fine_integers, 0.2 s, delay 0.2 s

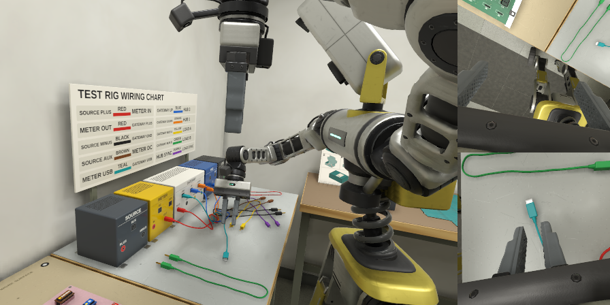R 355 -104 93, 4 50 -87, 99 -10 -1, 20. L 344 242 423, 0 0 -100, 0 -100 0, 110. Base. Camera 329 635 453, 5 -98 -20, -100 -7 6
35540,-10381,9284,-20315,-18322,-5365,1988,34352,24172,42272,-31416,5,-12,11000,0,0,0

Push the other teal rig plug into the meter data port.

35310,-10224,8578,-19619,-18932,-5196,1988,34351,24159,42273,-31416,5,-10,11000,15,-4,3
